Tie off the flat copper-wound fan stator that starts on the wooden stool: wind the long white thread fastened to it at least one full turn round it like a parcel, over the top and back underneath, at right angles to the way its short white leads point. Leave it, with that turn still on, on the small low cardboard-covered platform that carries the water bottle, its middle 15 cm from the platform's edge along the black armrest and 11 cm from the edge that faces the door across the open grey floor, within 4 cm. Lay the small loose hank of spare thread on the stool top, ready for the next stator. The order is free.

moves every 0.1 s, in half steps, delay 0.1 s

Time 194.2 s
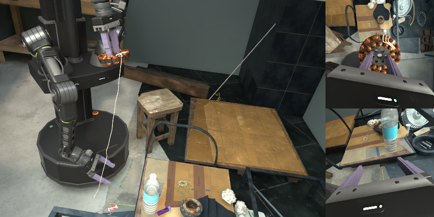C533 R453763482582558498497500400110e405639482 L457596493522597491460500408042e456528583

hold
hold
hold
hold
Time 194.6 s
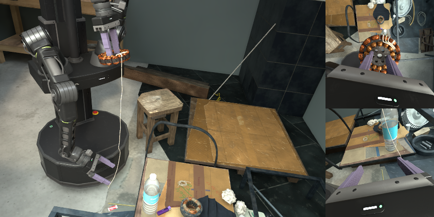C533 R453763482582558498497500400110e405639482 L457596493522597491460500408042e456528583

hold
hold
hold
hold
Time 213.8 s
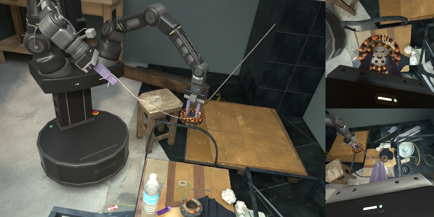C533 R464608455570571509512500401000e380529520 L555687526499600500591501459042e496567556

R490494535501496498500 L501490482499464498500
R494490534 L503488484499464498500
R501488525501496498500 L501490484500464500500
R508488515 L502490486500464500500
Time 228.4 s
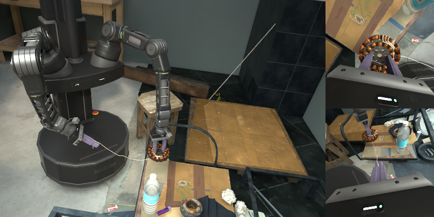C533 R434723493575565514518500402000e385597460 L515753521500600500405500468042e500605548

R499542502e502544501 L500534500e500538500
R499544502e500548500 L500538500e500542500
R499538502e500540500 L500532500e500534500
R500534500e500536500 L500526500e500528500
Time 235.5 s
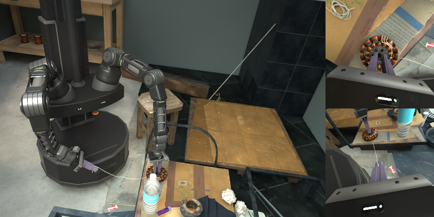C533 R430767492575565514518500402000e383641460 L515791520500600500405500468016e500646548

L496426491
L487432488500504500507
L468450487496516501500
L454468485491528504513
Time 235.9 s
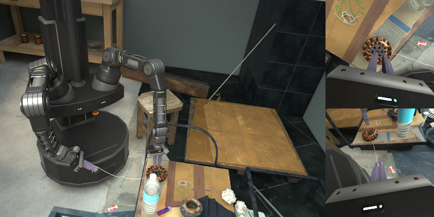C533 R430767492575564514518500402000e383641460 L513776517501600499404500471016e498631547

L442480483491532504500
L437484481491532504510
L433486480489534503500
L434486483489534503507
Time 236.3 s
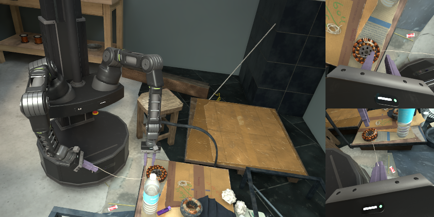C533 R430767492575565514518500402000e383641460 L500771513497600492400497495034e496624546

L432486482489532503500
L432486482488532505506
L434486483491534504500
L434486483491534504506
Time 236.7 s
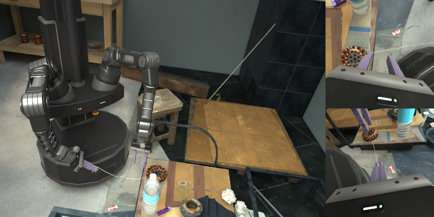C533 R430767492575565514518500402000e383641460 L485769509492599485402495521048e492620543

L432486482489532503500
L432486482489532503506
L432486482489534503500
L434488485489532503506
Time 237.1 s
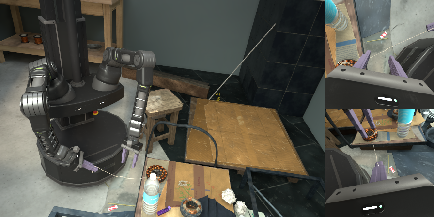C533 R430767492575565514518500402000e383641460 L470766505486597480411496546060e487618539

L436492485491532504500
L438498484491532504504
L440508484491528504500
L442516485491522504500
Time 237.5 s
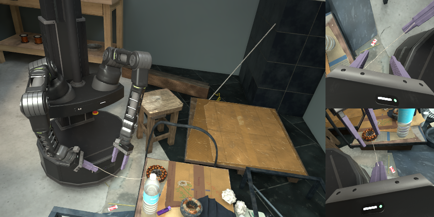C533 R430767492575565514518500402000e383641460 L456765501478595477425499567070e482618535

L444528484495514503500
L447538482
L453546484
L458550486
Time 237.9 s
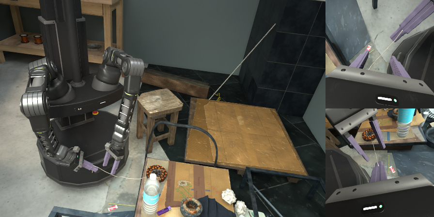C533 R430767492575565514518500402000e383641460 L444772497475594477432499573070e474624528

L465546490
L473536492
L487520494
hold
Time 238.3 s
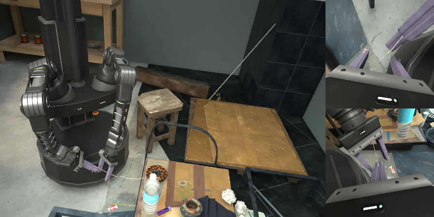C533 R430767492575565514518500402000e383641460 L437782495475594477431499573070e465634523

hold
L499498502500500500460
L499498502500500500460
L499498502500500500460
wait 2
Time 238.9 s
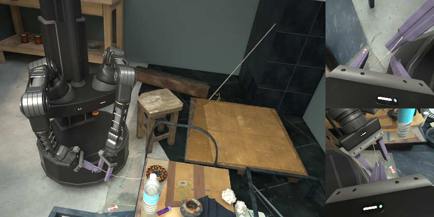C533 R430767492575564514518500402000e383641460 L437782495475594477431499573065e465635523

L500500500498500499460
L500500500498500499460
L500498500500500500460
L500498500500500500466
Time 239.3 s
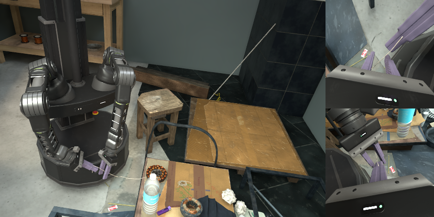C533 R430767492575564514518500402000e383641460 L437782495475594476431500573029e464635522

hold
hold
hold
hold
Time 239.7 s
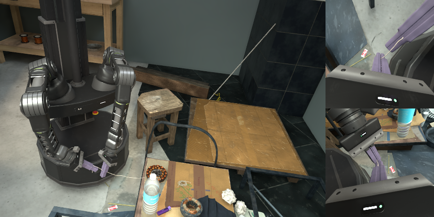C533 R430767492575564514518500402000e383641460 L437782495475594476431500573000e464635522

hold
hold
hold
hold
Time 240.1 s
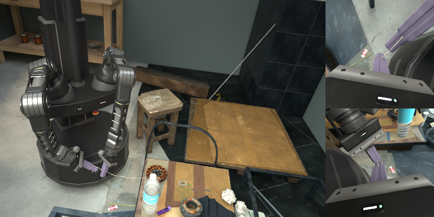C533 R430767492575564514518500402000e383641460 L437782495475594476431500573000e464635522

hold
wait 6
R500498500500500500540
R500498500500500500540
R499500502500500500540
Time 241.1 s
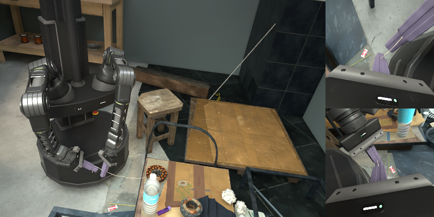C533 R430766492575564514518500402000e383641460 L437782495475594476431500573000e464635522

R499500502500500500540
R500498500500500500533
hold
hold
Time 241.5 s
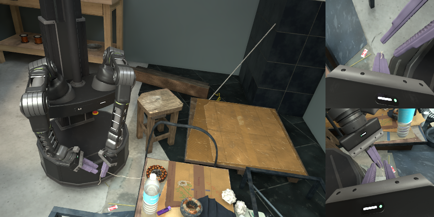C533 R430767492575564514518500402030e383641460 L437782495475594476431500573000e464635522

hold
L502496501
R498496501 L517484505505494497500
R494492500 L538468513510490493500
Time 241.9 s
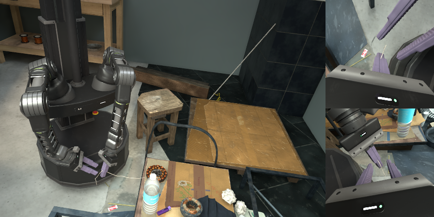C533 R430766492575564514518500402045e383641460 L437782495475594476431500573000e464634523

R490488499 L559452519514484487500
R488486499 L574438524517480486500
R486484498 L582432526519478485500
R486484498 L586432527522476483500
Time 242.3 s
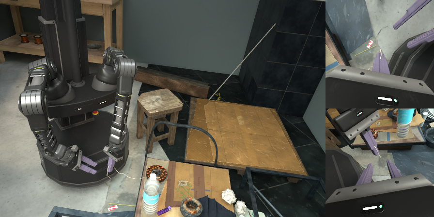C533 R428764492575564514518500402045e382639459 L449771498485598484423499564000e466622525

R486484498 L588434528522476483500
R488482499 L587438530521476485500
R488482499 L585444529515472492500
R486482498 L582452526505466497500
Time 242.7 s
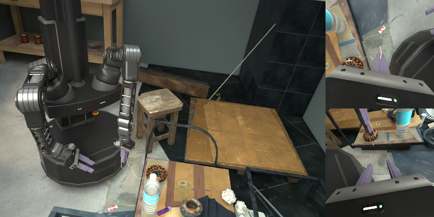C533 R425761491575565514518500402045e380636459 L468757504499600497413500549000e470608532

R484482497 L581458524501462498500
R484482499 L580464526502462501500
R486480498 L582470526502464501500
R486482498 L583478524500464500500e545492545
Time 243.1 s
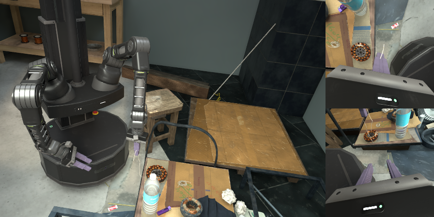C533 R422757491575565514518500402045e378632459 L486747510500600500403500523000e480602543

R488486499 L579486523500464500500e541500539
R490490499 L576496524500464500500e535506531
R492490500 L572502523501462498500e531512524
R494490500 L572508523501462498500e530518519
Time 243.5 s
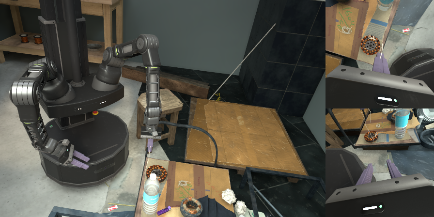C533 R419754490575565514518500402045e376629459 L504744515500600500400500495000e489601552

R494492500 L570516523498464499500e530526517
R494492500 L570522523498464499500
R494492500 L573530521500466500500
L573542521500468500500
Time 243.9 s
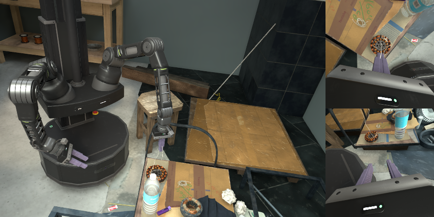C533 R418752490575565514518500402045e375627459 L520748520500600500406500467000e496607556

L574556524500468500500
L576566524499468498500
L574574524499468498500
R500498500 L571576521499468498500
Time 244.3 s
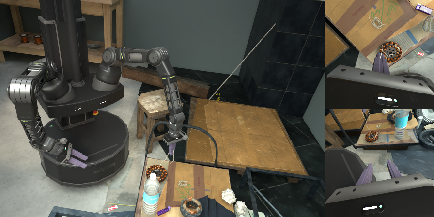C533 R417752490575565514518500402045e375627459 L536760525499600500417500444000e504621558

L556578516501466498500
L535582510501466498500
L510582501499466498500
L491580495499466498500
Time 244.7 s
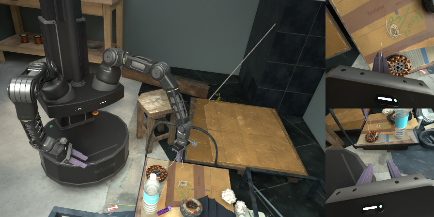C533 R417752490575565514518500402045e375626459 L548778529499600501434500425000e507643559

L481570492497472497500
L479558494497480495500
L479546492497486495500
L478536489497488495500
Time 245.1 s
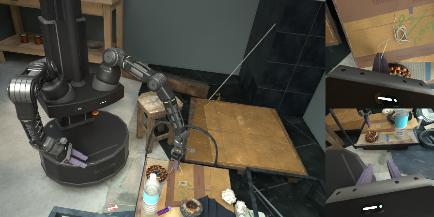C533 R417752490575565514518500402045e375626459 L545794528501600500452500412000e504658557

L487520494
L494506498
L500500500498500499500
hold
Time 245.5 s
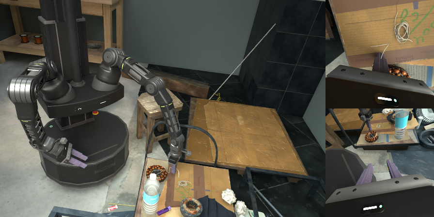C533 R417752490575564514518500402045e375626459 L542799527503600499457500410000e502661556

hold
hold
hold
L500498500500500500524
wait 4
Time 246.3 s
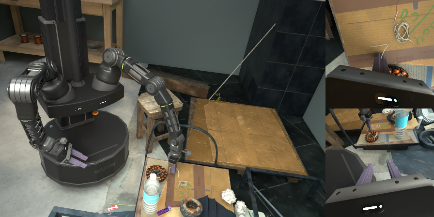C533 R417752490575564514518500402045e375626459 L543799527503600498457500410000e502661556

hold
hold
hold
L500492500500500500503
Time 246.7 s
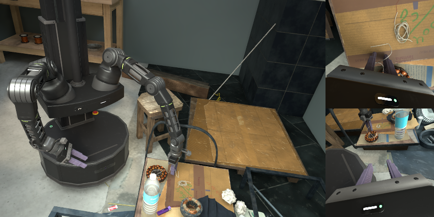C533 R417752490575564514518500402045e375626459 L543799527503600498457500410024e502661556

L498472499
L501454498498500499507
L507444492499502498500
L510446480498504493515
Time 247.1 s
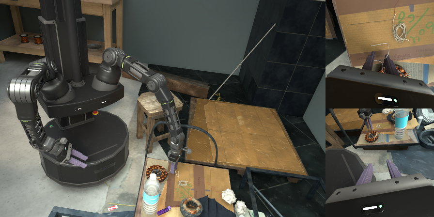C533 R417752490575564514518500402045e375626459 L543794526503600498457499410034e504655555

L517460472492510485500
L520476466486514477522
L524484461483516472500
L524486455483516472520
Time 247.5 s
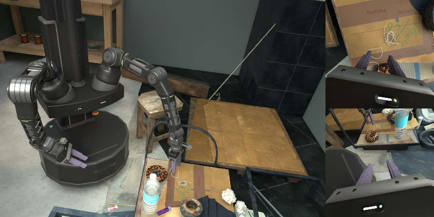C533 R417752490575564514518500402045e375626459 L546785520514599491451499413058e503645552

L523490457485516475500
L519492464487512480500
L510494480493506490500
hold
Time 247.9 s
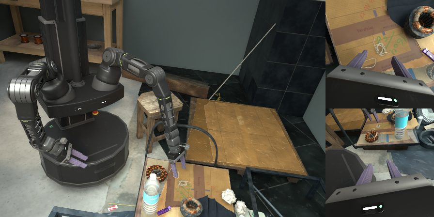C533 R417752490575564514518500402045e375626459 L551783511530593478441500419078e500644548

hold
L505514497499500498500
L511530491499500496497
L514540487497500495500
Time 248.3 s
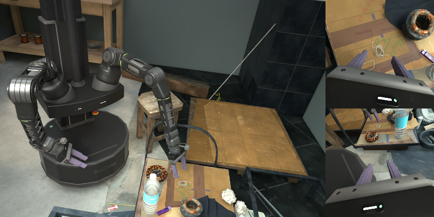C533 R417752490575564514518500402045e375626459 L552784510532592476440500420078e500645548

L517542486
L514540487497500497500
L511536491497500497500
L506528493497500497500
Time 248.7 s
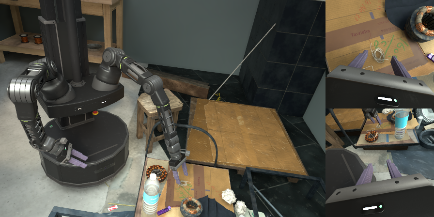C533 R417752490575565514518500402045e375626459 L555793507534591475440500420075e498658549

L503522497
L502518499
L502516499
L500510500
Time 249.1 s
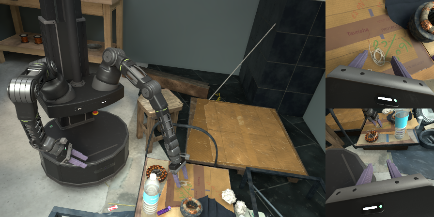C533 R417752490575564514518500402045e375626459 L556799506535590474440500420075e497666551

hold
L500502500500500500460
L500502500500500500460
L499502502500500500460
L499502502500500500460
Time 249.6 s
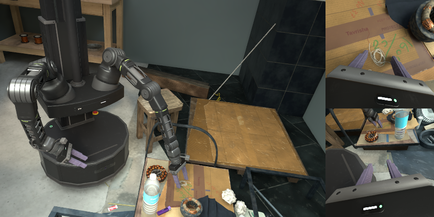C533 R417752490575564514518500402045e375626459 L557800506535590474440500420071e496667551

L501502502500502500460
L501502502500500500490
L501502502500500500460
L499502502500500500490
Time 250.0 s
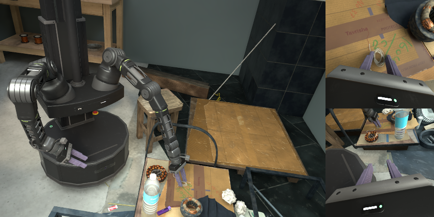C533 R417752490575564514518500402045e375626459 L556800506535590474440500420034e497667551

L498502499500500500490
L501504502501500498490
L503504505501500498460
L499502502
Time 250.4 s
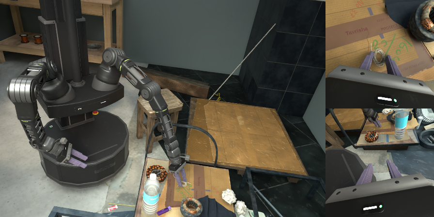C533 R417752490575564514518500402045e375626459 L557800506535590474440500420036e497667551

hold
hold
hold
hold
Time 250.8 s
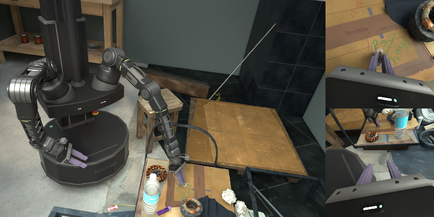C533 R417752490575564514518500402045e375626459 L556800506535590474440500420011e496667551

hold
hold
hold
hold
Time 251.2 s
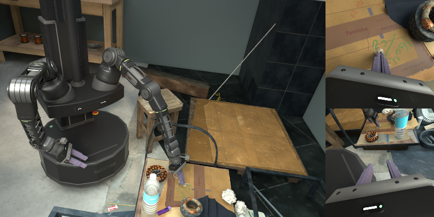C533 R417752490575564514518500402045e375626459 L557800506535590474440500420001e496667551

L499504502
hold
hold
L496476505501500502500
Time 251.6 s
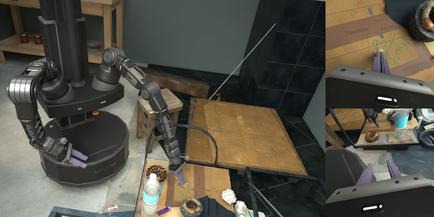C533 R417752490575564514518500402045e375626459 L557800506535590474440500420001e496667551

L494444507503500505500
L493414504503500505500
L488398507505500506500
L488390507506500508500
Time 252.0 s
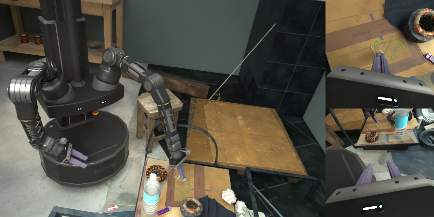C533 R417752490575564514518500402045e375626459 L555787508533591476440500420001e500654549

L488390507506500508500
L485388508506500508500
L485388508506500508500
L487388509506502508500
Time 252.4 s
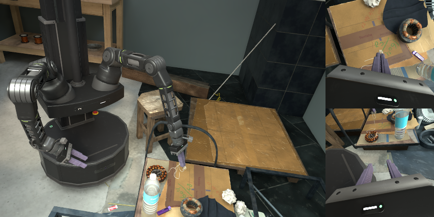C533 R417752490575564514518500402045e375626459 L552763510528594480440500420001e500628549

L487388509506502508500
L488390513505500510500
L487392521505500510500
L490396535506500508500
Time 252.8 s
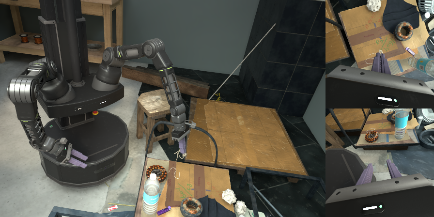C533 R417752490575564514518500402045e375626459 L550739513522596483440500420001e497608556

L494400548508498509500
L497412566505492510500
L502426580504484507500
L506442593504480507500
